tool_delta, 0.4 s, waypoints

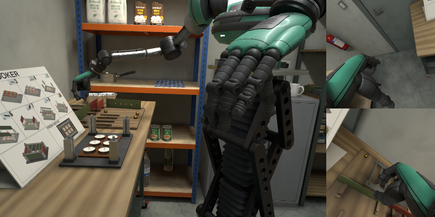R -381 218 1046, -5 100 1, -100 -5 6, 16, tips 15 31 124, 23 62 126, 6 62 125, -10 40 66, -21 39 59. L 114 78 303, 1 100 -1, 88 0 48, 96, tips 15 12 123, 21 -106 124, 4 -106 125, -13 -107 122, -28 -104 102. Base. Camera 1191, 1 24 97, 100 -3 0

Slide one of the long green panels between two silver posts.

R502497553499500499501t500499500i500500500m500500500r500500500l500500500 L500500500500500500500 B500500500
